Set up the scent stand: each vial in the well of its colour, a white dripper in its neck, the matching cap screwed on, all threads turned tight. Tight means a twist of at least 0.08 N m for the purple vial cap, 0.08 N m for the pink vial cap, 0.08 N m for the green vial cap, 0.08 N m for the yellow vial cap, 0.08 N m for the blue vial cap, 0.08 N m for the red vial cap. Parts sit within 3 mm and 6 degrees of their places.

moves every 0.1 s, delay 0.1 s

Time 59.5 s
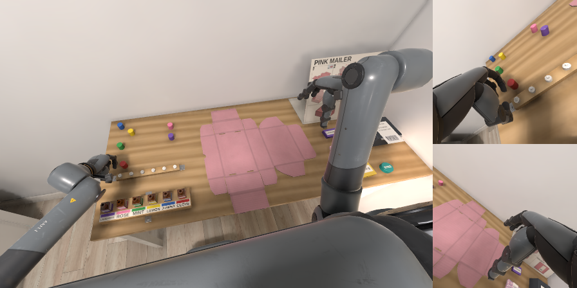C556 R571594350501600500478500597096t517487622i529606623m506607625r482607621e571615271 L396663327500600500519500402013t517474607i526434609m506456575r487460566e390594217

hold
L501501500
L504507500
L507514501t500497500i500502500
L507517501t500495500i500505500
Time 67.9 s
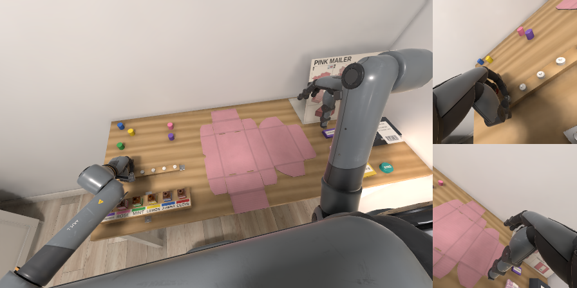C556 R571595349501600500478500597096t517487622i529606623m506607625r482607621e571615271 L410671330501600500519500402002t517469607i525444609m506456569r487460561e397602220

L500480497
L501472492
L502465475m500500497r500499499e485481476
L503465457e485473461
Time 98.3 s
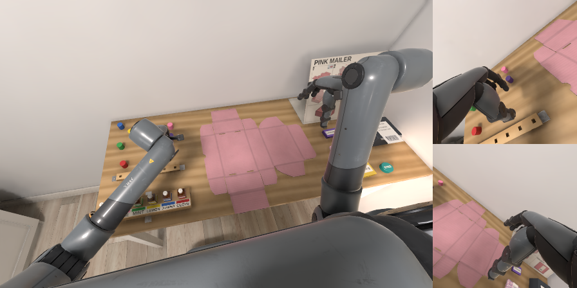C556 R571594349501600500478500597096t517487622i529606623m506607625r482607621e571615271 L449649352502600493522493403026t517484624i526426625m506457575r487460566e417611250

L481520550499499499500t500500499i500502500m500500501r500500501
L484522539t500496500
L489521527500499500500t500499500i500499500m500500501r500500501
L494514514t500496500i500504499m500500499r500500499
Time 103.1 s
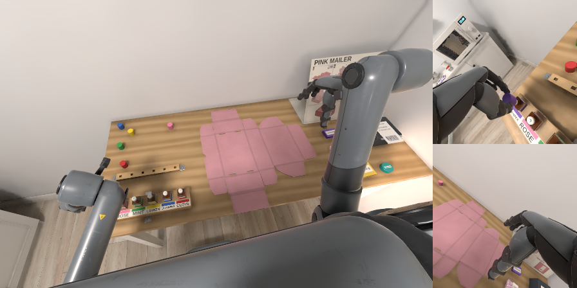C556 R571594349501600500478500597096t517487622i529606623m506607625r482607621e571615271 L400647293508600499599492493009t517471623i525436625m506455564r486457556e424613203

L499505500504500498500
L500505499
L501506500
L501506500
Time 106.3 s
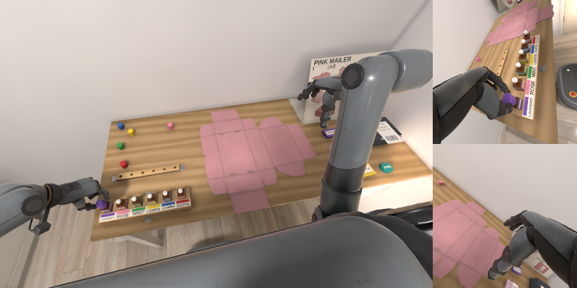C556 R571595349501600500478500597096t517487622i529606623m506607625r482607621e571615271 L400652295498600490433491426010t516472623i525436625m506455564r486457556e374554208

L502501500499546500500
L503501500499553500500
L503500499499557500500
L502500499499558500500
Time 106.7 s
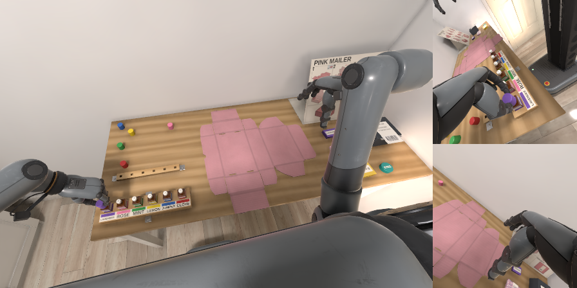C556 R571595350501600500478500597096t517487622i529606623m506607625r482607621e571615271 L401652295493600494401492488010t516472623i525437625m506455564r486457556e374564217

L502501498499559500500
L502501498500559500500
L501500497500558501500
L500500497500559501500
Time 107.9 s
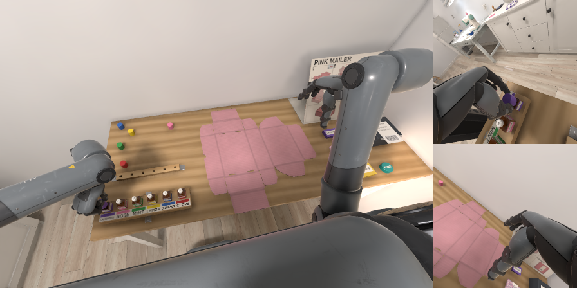C556 R571594350501600500478500597096t517487622i529606623m506607625r482607621e571615271 L402652293499600508539493592011t516473624i525436625m506455564r486457556e375567242

L501493501501464500500t500501500i500498500
L501493502501453500500t500502500i500498500
L500494503500448499500t500504500i500497500
L500497503500446499500i500497500m500500501r500500501
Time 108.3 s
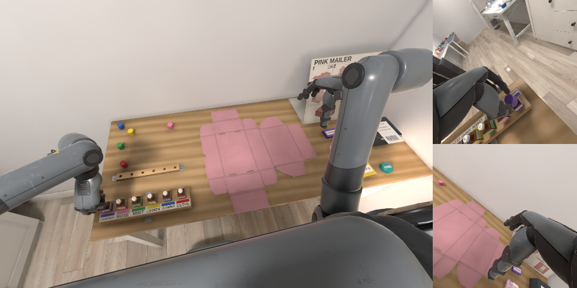C556 R571594349501600500478500597096t517487622i529606623m506607625r482607621e571615271 L402649294494600508483492598014t516475624i525433625m506455564r486457556e375566241

L499499502500445499500m500501505r500502504
L498500502500446499500t501501500m500502507r500503506e495487482
L498500502501446500500i500499500m500501507r500502507
L498500501501446500500m500500506r500501506
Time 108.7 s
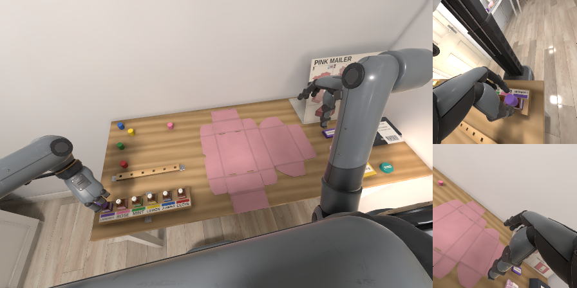C556 R571594349501600500478500597096t517487622i529606623m506607625r482607621e571615271 L402649295491600501417492555018t516478624i526430625m506457569r487460561e373563234

L498500500501445500500m500499504r500500505
L497500500501446500500m500499503
L497500500501447500500
L498500500501447500500
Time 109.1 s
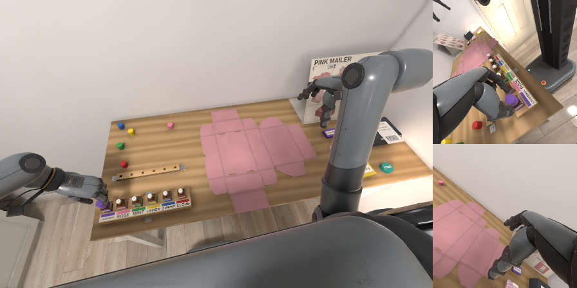C556 R571594350501600500478500597096t517487622i529606623m506607625r482607621e571615271 L401649295492600494403491477018t517478624i526430625m506456574r487460566e372554223

L498500499501453501500
L499500498501465501500
L500501499501474500500
L499501499501476500500
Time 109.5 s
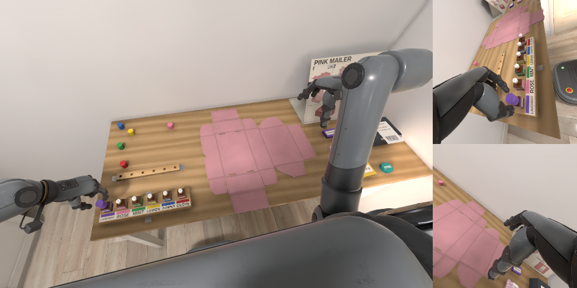C556 R571594350501600500478500597096t517487622i529606623m506607625r482607621e571615271 L400649295496599490435490425018t517478624i526430625m506456574r487460567e372541217

L500500499501477500500
L502500498500476500500e502506483
L502500498500474500500
L500500498501472501500
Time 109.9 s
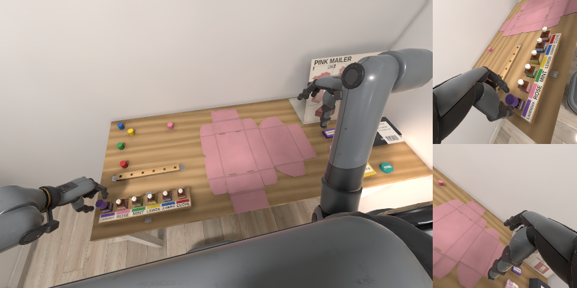C556 R571595349501600500478500597096t517487622i529606623m506607625r482607621e571615271 L400649294500599489465490407018t517478624i526430625m506456574r487460567e373540213

L499500500501472501500
L498500499500463501500
L499500498500452501500
L500500497500446501500
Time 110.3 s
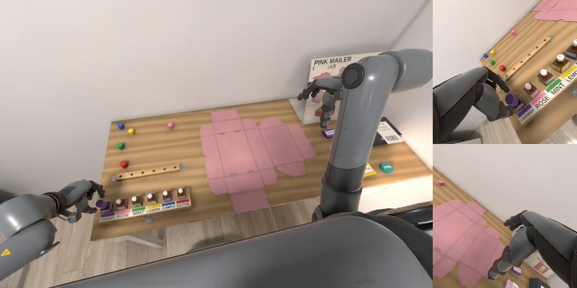C556 R571595349501600500478500597096t517487622i529606623m506607625r482607621e571615271 L400649294504599490515489402019t517478624i526430625m506456574r487460567e377554200

L501500498500446501500
L502503499500446501500e530563506
L503506500500445500500
L504508500499446500500
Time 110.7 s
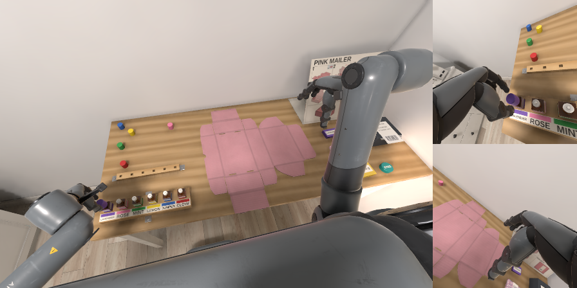C556 R571594350501600500478500597096t517487622i529606623m506607625r482607621e571615271 L399650293509599496582490443019t517478624i526430625m506456574r487460567e390583193

L505508500498446500500t500498500i500503500e535552534
L505505500498453500500t500495500i500506500e531540534
L505502501499462500500e527530529
L504501501499478500500t500496500i500506500
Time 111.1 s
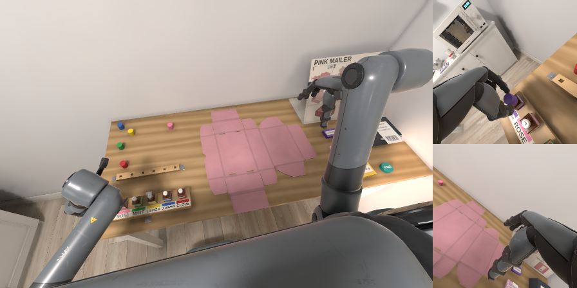C556 R571594349501600500478500597096t517487622i529606623m506607625r482607621e571615271 L400652293511599502598489514014t517475624i525433625m506456574r487460567e405604204

L502500502499492500500t500501500i500502500
Lt501494499i500508498r500500499
Lt502487497i499514495m500500497r500500497
Lt502480494i498519492
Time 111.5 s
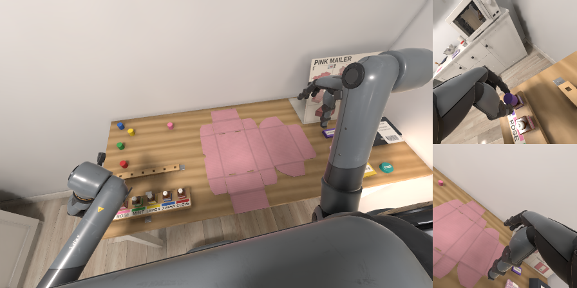C556 R571594349501600500478500597096t517487622i529606623m506607625r482607621e571615271 L401652293510599503596489527012t517474624i525436625m506456574r487460566e410609209

Lm500500497r500500497
Lt503480494i498519493m500500497r500500497
Lm500500497r500500497
Lm500500497r500500497
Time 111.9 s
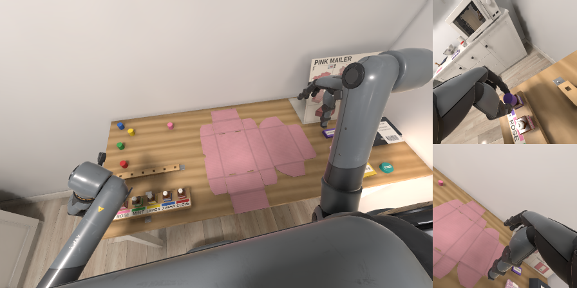C556 R571594349501600500478500597096t517487622i529606623m506607625r482607621e571615271 L401652293510599503596490527009t515472623i525437625m506456570r487460562e409609209

L501499500t505481495m500500497r500500497
hold
Lm500500497r500499498
hold
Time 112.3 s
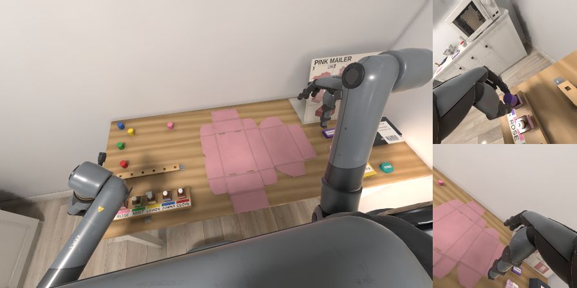C556 R571594349501600500478500597096t517487622i529606623m506607625r482607621e571615271 L401652293510599503596490527009t515472623i525437625m506456567r487460559e409609209

Lt506481494m500500497r500499498
L500499499500505500500
L499500500500518500500
L499500500500532500500m500499499r500498499
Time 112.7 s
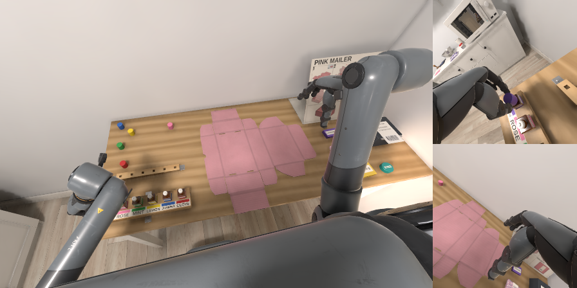C556 R571594349501600500478500597096t517487622i529606623m506607625r482607621e571615271 L401652293510599502597490521009t516472623i525437625m506456564r487459557e409608208

L498500500500545500500e467463472
L498500501500553500500
L499500501500557499500e463444474
L499500502500558499500
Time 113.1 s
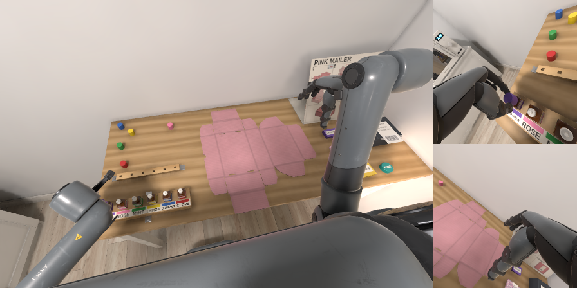C556 R571594350501600500478500597096t517487622i529606623m506607625r482607621e571615271 L400652293509599495589490455009t516472623i525437625m506455563r486457556e396594198

L500500503500559499500e466436493
L500500502500555499500
L500500502501549499500e473440518
L500500502501544499500
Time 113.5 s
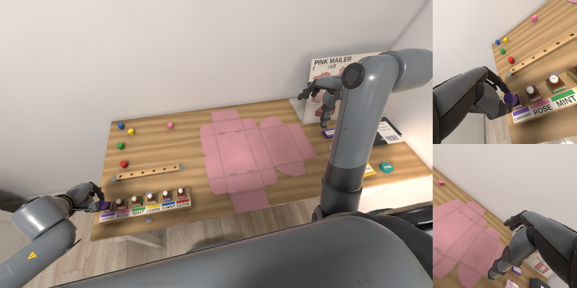C556 R571594350501600500478500597096t517487622i529606623m506607625r482607621e571615271 L400652294504599490535489407009t517472623i525437625m506455563r486457556e382569195

L500500501500537499500
L500500501500531499500
L500500501500529500500
L499500501500528500500
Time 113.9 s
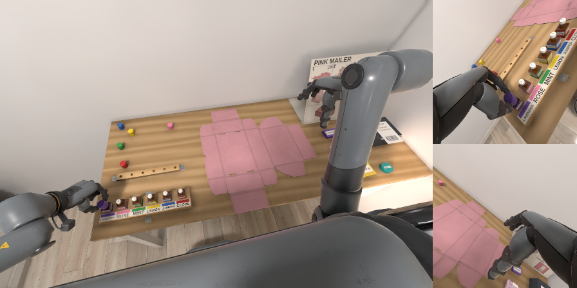C556 R571595349501600500478500597096t517487622i529606623m506607625r482607621e571615271 L400653295498600490474490404009t516472623i525437625m506455563r486457556e374549207

L499500501500526500500
L499500500499525500500
L501500499499525500500
L502499499499527500500
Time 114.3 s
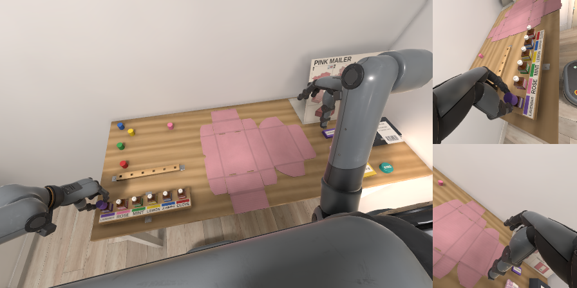C556 R571595349501600500478500597096t517487622i529606623m506607625r482607621e571615270 L400653295494599492440490421009t517472623i525437625m506455563r486457556e372540218

L503499499499531500500
L503499500500535500500
L502500501500543500500
L502500500499552500500
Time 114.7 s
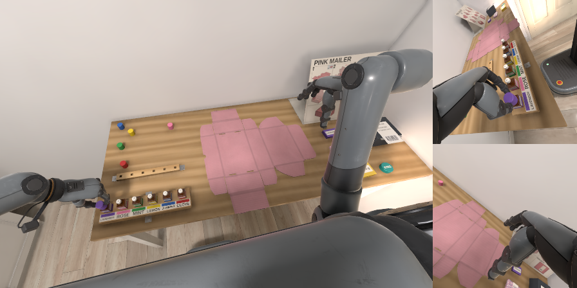C556 R571595350501600500478500597096t517487622i529606623m506607625r482607621e571615271 L401652295491600496410490458009t517472623i525437625m506455563r486457556e372544222

L503500500499556500500
L502500499499558500500
L501500499499558500500
L501500498500558501500
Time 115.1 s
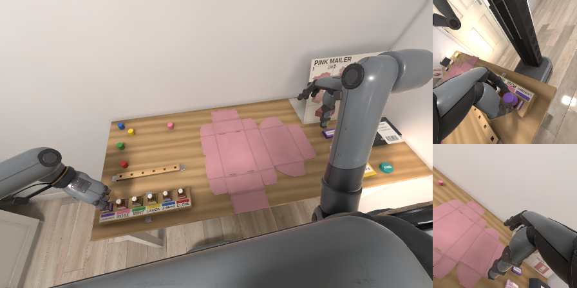C556 R571595349501600500478500597096t517487622i529606623m506607625r482607621e571615271 L402653295492600503408491538009t517472623i525437625m506455563r486457556e372556231

L501500498500558501500e505514524
L501500498500559501500
L500500498500559501500e504504520
L499500498500558501500
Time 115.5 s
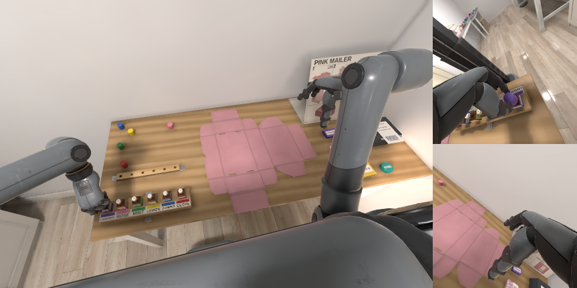C556 R571594349501600500478500597096t517487622i529606623m506607625r482607621e571615271 L402652294498600509469491595009t517472623i525437625m506455563r486457556e374562240

L499500499500551501500
L499500499501541501500t503484496i499517494
L500500499501525501500t501493499i499507498
Lt500501500i500499500
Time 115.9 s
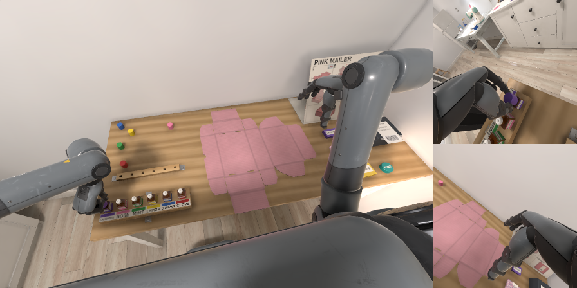C556 R571594349501600500478500597096t517487622i529606623m506607625r482607621e571615271 L402652293504600508536491593010t517472623i525437625m506455563r486457556e374562244

L500497501500491500500
L500494501500475500500t500501500i500498500
L501492502500461500500t500502500i500498500
L501493502500452500500t500504500i500495500m500500501
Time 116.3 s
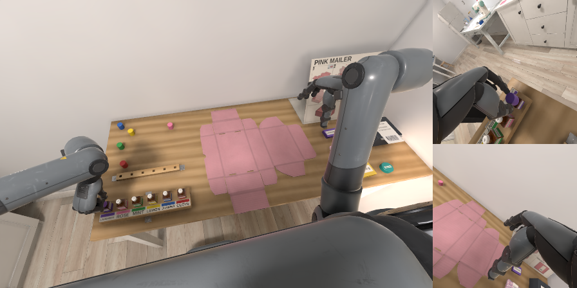C556 R571594349501600500478500597096t517487622i529606623m506607625r482607621e571615271 L402651294502600509516491598013t516474624i525434625m506455563r486457556e374562243

L500496502500448500500m500501505r500501504e497491493
L500498502500446500500m500500506r500503506
L499499502501446500500m500500506r500501506
L499500502501447500500m500500506r500501505
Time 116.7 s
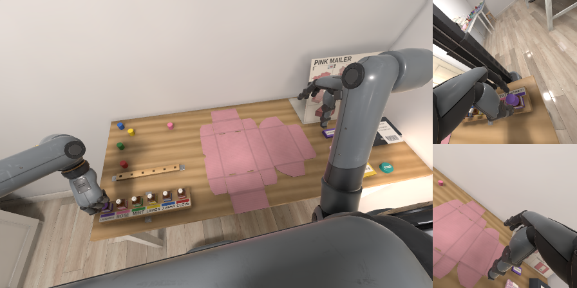C556 R571594349501600500478500597096t517487622i529606623m506607625r482607621e571615271 L402649295494600507443491581018t516477623i526430625m506455568r487459560e373559240

L498500502500446499500m500501505r500501505
L498500501500447499500m500501504
L498500501501447500500
L498500500501446500500r500500501
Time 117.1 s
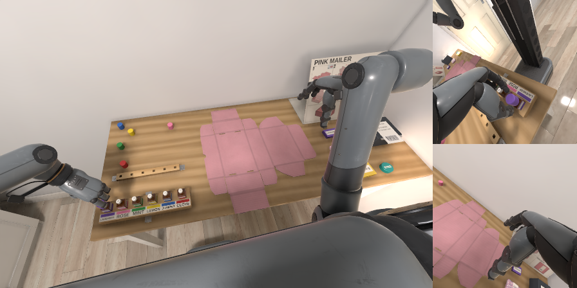C556 R571594349501600500478500597096t517487622i529606623m506607625r482607621e571615271 L402649295490600500402491516018t516477623i526430625m506456574r487460566e372553231

L498500499501447500500m500500501
L497501499501450500500
L498501499501458500500
L499500500501469500500
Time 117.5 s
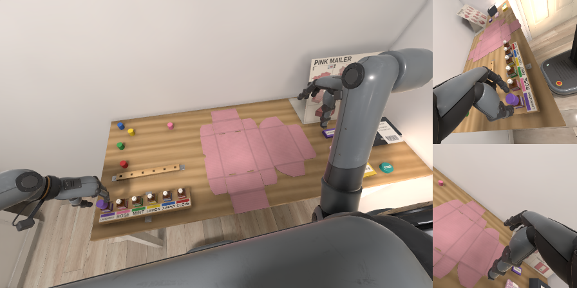C556 R571594350501600500478500597096t517487622i529606623m506607625r482607621e571615271 L400649295492599493418490443018t516477623i526430625m506456575r487460567e372542222

L499500500501476500500
L499501499500478500500
L500500499500478500500
L501500499501477500500
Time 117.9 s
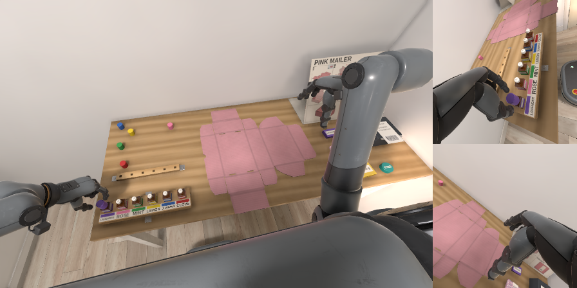C556 R571594349501600500478500597096t517487622i529606623m506607625r482607621e571615271 L400649295495599490445489418018t516477623i526430625m506456575r487460567e373537219

L501500499501477500500e502511484
L501500499501476500500
L499500499501476500500
L499500499501472500500
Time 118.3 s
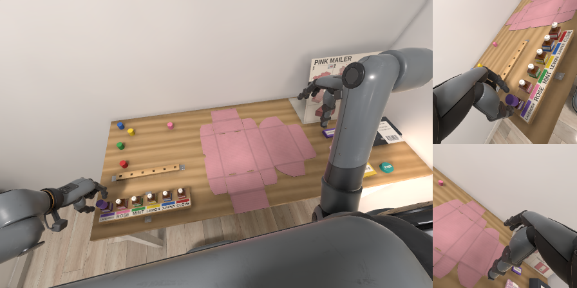C556 R571594349501600500478500597096t517487622i529606623m506607625r482607621e571615271 L400649295498599490476490404018t516477623i526430625m506456575r487460567e373540212

L499500499500460500500
L499500498500450500500
L500500498501446500500
L500501498500446500500e519563488
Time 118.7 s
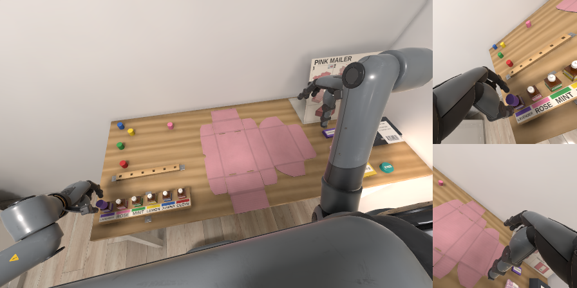C556 R571594349501600500478500597096t517487622i529606623m506607625r482607621e571615271 L399649294505599490537489408018t516477623i526430625m506456575r487460567e376554202

L502504498500447500500
L503507499500446500500e525564512
L504509499499447500500e527561521
L505507499499450500500t500496500i499506499e524549527
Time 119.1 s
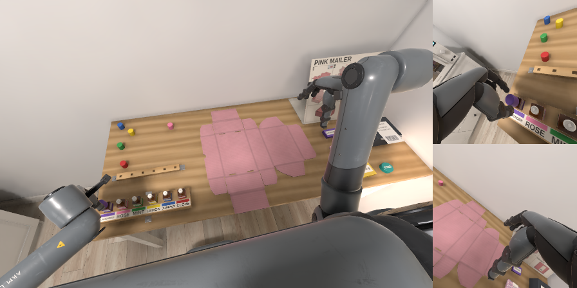C556 R571594350501600500478500597096t517487622i529606623m506607625r482607621e571615271 L399651293510599497592490463018t516477623i526430625m506456575r487460567e386581200

L505504500499458500500t500495500e522538526
L504501501499470500500i499506500e518527520
L503500501499485500500t501496500i500504500
Lt501498499i500502499
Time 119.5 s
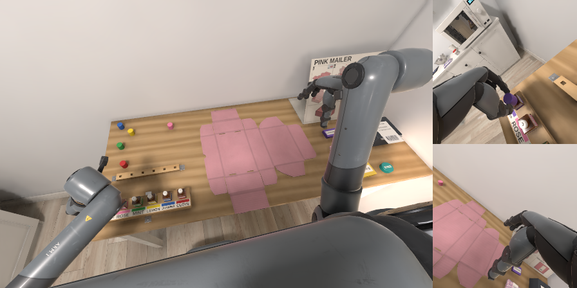C556 R571594349501600500478500597096t517487622i529606623m506607625r482607621e571615271 L401652293510599502598490516012t516474624i525435625m506456575r487460567e395598208

L501501500t501491498i499509497m500500498r500500498
Lt502484495i499515494m500500497r500500497
Lt502482495i498517494
Lt503482495i499518494m500500497r500500497
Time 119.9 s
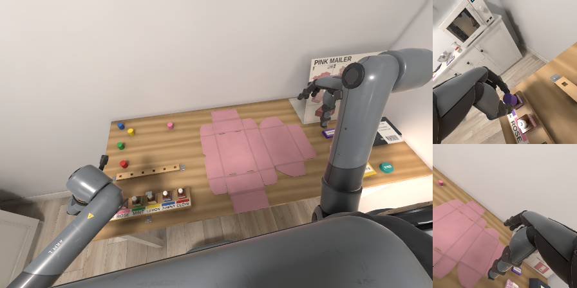C556 R571594350501600500478500597096t517487622i529606623m506607625r482607621e571615271 L401653293510599502598490518010t516472623i525436624m506456573r487460565e396599210

L501500500500506500500m500500497r500500497
L500500500500518500500m500500497
L500500500500532500500m500500497r500500497
L499500501500544500500e472457481
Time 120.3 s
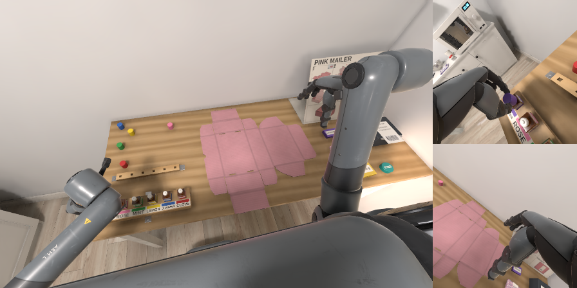C556 R571594349501600500478500597096t517487622i529606623m506607625r482607621e571615271 L401653293510600500600490500009t515472623i525436624m506456569r487460561e394596208

L498500501500551500500m500500497r500500497
L499500501500554499500
L500500502500555499500t505482495m500500497r500499498e476437493
L500500502500556500500
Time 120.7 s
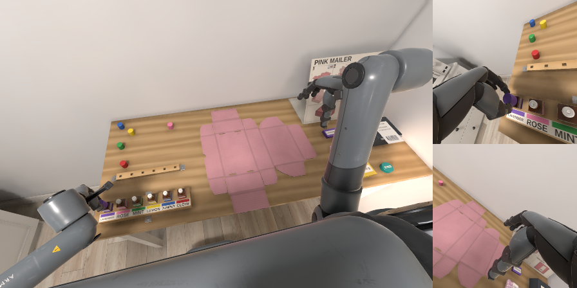C556 R571594350501600500478500597096t517487622i529606623m506607625r482607621e571615271 L400653294507600493573490432009t515472623i525436624m506456566r487460558e383576201

L500500502500553500500
L500500502500548499500m500499498r500499499
L500500502500544499500
L500501501500538499500
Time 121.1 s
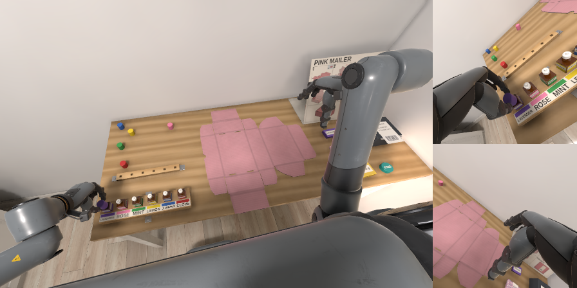C556 R571595350501600500478500597096t517487622i529606623m506607625r482607621e571615271 L400653294500600490506490401009t516472623i525436625m506456564r487458557e375553205

L500500501500532499500
L500500501500526500500
L499500501500523500500
L500500500499521500500
